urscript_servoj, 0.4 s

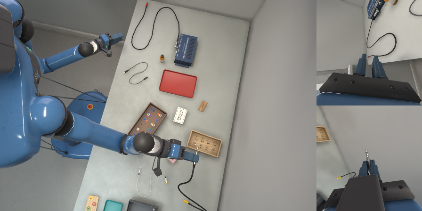R joints 41 34 134 0 -103 -91, 484 -569 461, 68 -60 -42, 33 -26 91, 11. L joints -9 -25 128 -28 -38 119, 480 217 144, 92 15 -36, -35 -5 -93, 21. Torso joints 670. Base. Camera 329 -554 1501, 12 22 -97, 89 -45 0
servoj([0.7164, 0.5880, 2.3434, -0.0037, -1.7968, -1.5895]) # right
rq_move(224) # right
servoj([-0.1566, -0.4403, 2.2321, -0.4890, -0.6637, 2.0825]) # left
rq_move(197) # left
set_torso([0.670])
set_base([0.000, 0.000, 0.0000])

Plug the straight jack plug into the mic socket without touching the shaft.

servoj([0.6126, 0.6026, 2.3584, -0.0096, -1.8285, -1.3540]) # right
rq_move(255) # right
servoj([-0.1556, -0.4405, 2.2321, -0.4878, -0.6631, 2.0814]) # left
set_base([0.000, 0.000, 0.0002])
